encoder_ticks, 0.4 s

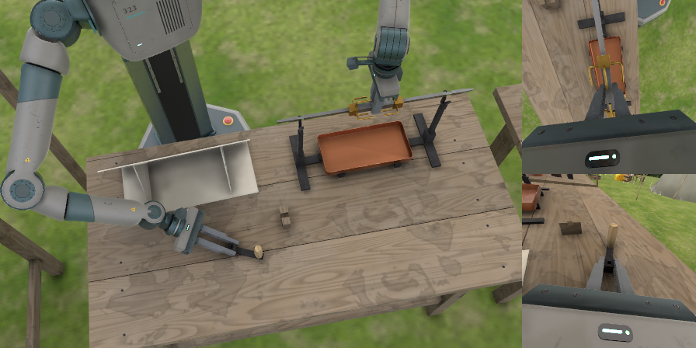R joints 58 42 -101 97 -25 -16 93, 663 -81 20, 60 65 -47, 73 -68 0, 22. L joints 108 64 -111 103 -83 84 -72, 570 438 266, 0 0 -100, -95 32 0, 18. Torso joints 786. Base. Camera 1164 -158 1492, -41 16 -90, 46 88 -5
2705,2523,899,3147,1762,1868,3101,22,3278,2778,790,3216,1101,3007,1233,18,786,0,0,2048

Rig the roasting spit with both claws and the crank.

2706,2523,897,3147,1763,1868,3101,0,3273,2779,789,3224,1092,2999,1246,0,786,0,0,2048
